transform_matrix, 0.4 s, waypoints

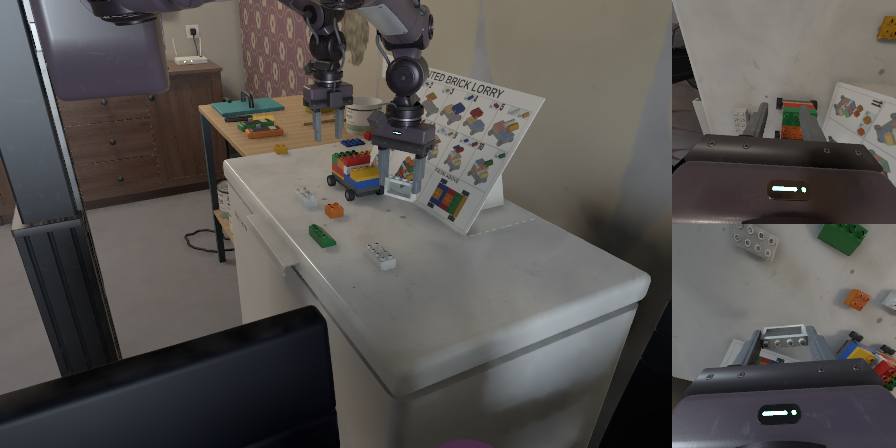R 516 -262 107, 0 0 -100, -46 89 0, 63. L 507 44 120, 0 0 -100, 100 -1 0, 45. Base. Camera 6 -997 475, 40 79 -46, 89 -45 0
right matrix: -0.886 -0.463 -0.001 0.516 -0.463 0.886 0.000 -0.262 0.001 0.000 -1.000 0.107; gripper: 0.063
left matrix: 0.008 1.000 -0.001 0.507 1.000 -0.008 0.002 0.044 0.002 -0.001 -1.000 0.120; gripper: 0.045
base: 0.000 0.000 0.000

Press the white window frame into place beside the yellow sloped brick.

right matrix: -0.484 -0.875 -0.002 0.529 -0.875 0.484 -0.002 -0.157 0.002 0.001 -1.000 0.144; gripper: 0.051
left matrix: 0.007 1.000 -0.005 0.482 1.000 -0.007 0.000 0.105 0.000 -0.005 -1.000 0.097; gripper: 0.044
